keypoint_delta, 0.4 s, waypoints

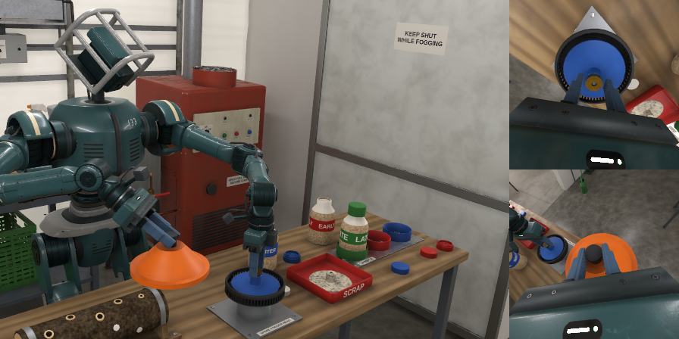R -148 488 1045, 80 60 -10, -11 -1 -99, 28. L 46 664 1263, -1 100 -1, 35 1 94, 38. Base. Camera 797, 2 30 96, 100 -6 0

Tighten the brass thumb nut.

R500500500497499472503499528 L500493501503501505497500491 B500501500
